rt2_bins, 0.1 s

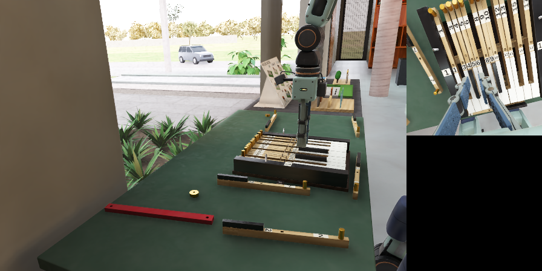R 354 -3 97, 1 0 -100, -2 -100 0, 23. Base. Camera 243 867 405, 42 -85 -32, -90 -43 -5

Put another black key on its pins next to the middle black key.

0 135 115 129 128 128 116 201 128 128 128
